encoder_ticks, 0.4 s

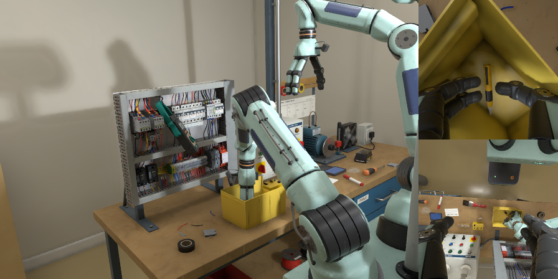R joints -40 13 -23 67 -66 136 -128, 486 -226 523, 0 0 -100, 0 100 0, 145, tips 0 -85 177, 15 83 179, -15 83 179. L joints -24 55 2 84 -43 61 165, 623 -25 46, 2 2 -100, 74 -67 0, 24, tips 0 24 159, 15 -22 160, -15 -23 160. Torso joints 473. Camera -334 831 669, 79 -56 -25, -59 -80 -6
1591,2194,1783,2809,1299,3596,596,145,0,-85,177,15,83,179,-15,83,179,1780,2677,2067,3003,1556,2741,3920,24,0,24,159,15,-22,160,-15,-23,160,473

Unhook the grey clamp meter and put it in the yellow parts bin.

1592,2194,1783,2811,1301,3593,599,118,0,-73,176,15,67,178,-15,67,178,1750,2611,2074,2954,1547,2883,3847,24,0,24,158,15,-22,160,-15,-23,160,473
